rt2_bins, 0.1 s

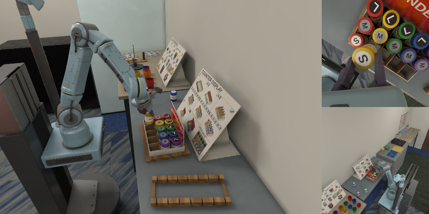R 464 -123 138, 30 30 -90, 71 -70 0, 41. Base. Camera 388 -971 694, 12 84 -52, 98 -17 -4

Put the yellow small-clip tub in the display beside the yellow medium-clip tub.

0 128 128 128 128 128 128 142 128 128 128
